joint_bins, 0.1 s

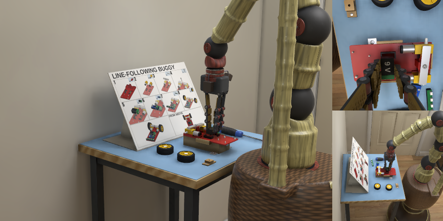R joints 14 -11 24 129 0 38 -103, 359 -78 89, 0 0 -100, 100 -1 0, 25. Torso joints 127. Camera -536 1262 534, 62 -75 -24, -77 -64 1

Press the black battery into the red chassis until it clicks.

127 128 128 128 128 128 129 0 128
